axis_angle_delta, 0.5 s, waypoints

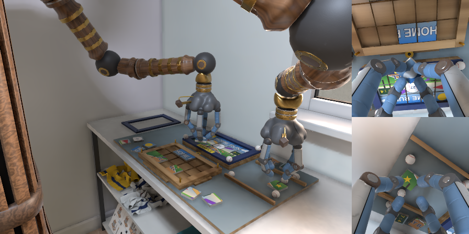R 639 -316 78, 2 0 -100, 22 98 1, 43, tips 0 -31 179, 31 0 179, 0 31 179, -32 0 179. L 582 -2 110, 1 1 -100, -64 77 0, 27, tips 0 22 179, 24 0 180, 0 -24 180, -25 0 179. Base. Camera -50 -713 488, 55 78 -31, 82 -58 0

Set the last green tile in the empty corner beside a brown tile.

right position: 0.2 -0.5 -1.3; rotation: -0.46 -0.83 -0.31 0.3; gripper: 4.2; thumb: 0.0 0.1 0.0; index: -0.1 0.0 0.0; middle: 0.0 0.0 0.0; ring: 0.0 0.0 0.0
left position: -6.2 -8.7 -2.9; rotation: 0.00 0.02 -1.00 37.4; gripper: 1.2; thumb: 0.0 -2.1 -1.3; index: -3.3 0.0 -2.1; middle: 0.0 3.2 -2.0; ring: 3.2 0.0 -2.0
base: 0.0 -0.1 0.0
